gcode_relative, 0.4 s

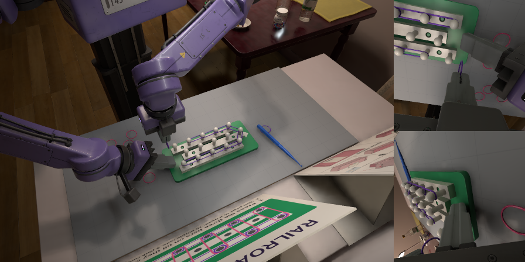R 444 -157 32, 20 76 -62, -15 -60 -78, 0. L 410 -140 102, -14 4 -99, -25 -97 0, 2. Base. Camera 760 -313 612, -48 38 -79, 64 77 -1

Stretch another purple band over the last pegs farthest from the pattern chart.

T1 G91 G1 X0.0 Y0.0 Z0.0 A0.0 B0.0 C0.0 S0.3
T2 G91 G1 X6.9 Y27.2 Z-17.6 A0.0 B0.0 C0.0 S3.2
